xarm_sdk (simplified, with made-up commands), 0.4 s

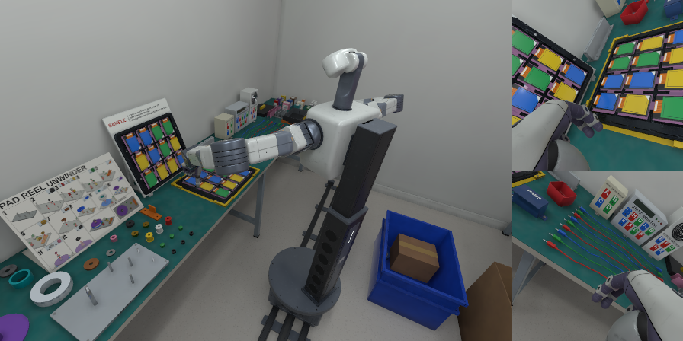R 443 -380 171, 0 0 -100, 94 34 0, 64, tips 15 7 125, 24 86 126, 7 86 125, -10 40 66, -21 39 60. L 401 486 166, 1 1 -100, -94 34 -1, 65, tips 15 -6 125, 24 -87 126, 6 -87 125, -10 -40 66, -21 -39 60. Base. Camera -466 890 854, 62 -55 -55, -63 -77 6
right.set_servo_cartesian([443.2, -380.2, 171.0, -180.0, -0.1, 110.1])
right.set_gripper_position(566)
right.move_thumb(14.8, 7.1, 124.7)
right.move_index(23.9, 85.9, 125.6)
right.move_middle(6.5, 86.0, 125.3)
right.move_ring(-9.9, 39.8, 66.1)
right.move_little(-21.1, 38.9, 59.8)
left.set_servo_cartesian([401.4, 486.5, 165.6, -179.7, 0.5, -110.1])
left.set_gripper_position(579)
left.move_thumb(15.4, -6.4, 124.7)
left.move_index(23.7, -86.9, 125.7)
left.move_middle(6.4, -86.8, 125.3)
left.move_ring(-9.7, -40.3, 65.8)
left.move_little(-21.5, -39.0, 59.5)
base.move(0.0, 0.0, 0.0)

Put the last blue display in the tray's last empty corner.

right.set_servo_cartesian([443.5, -379.7, 170.8, -179.9, -0.1, 110.1])
right.move_thumb(14.5, 6.5, 124.8)
right.move_index(23.9, 86.0, 125.6)
right.move_middle(6.5, 86.2, 125.3)
right.move_ring(-9.9, 40.0, 65.3)
right.move_little(-20.8, 38.8, 59.8)
left.set_servo_cartesian([375.3, 496.0, 171.9, -180.1, 0.3, -105.1])
left.set_gripper_position(580)
left.move_thumb(15.3, -6.5, 124.7)
left.move_index(23.7, -87.1, 125.7)
left.move_middle(6.4, -86.9, 125.3)
left.move_ring(-9.8, -40.4, 65.4)
left.move_little(-21.4, -38.7, 59.6)
base.move(-0.2, 0.2, 0.0)
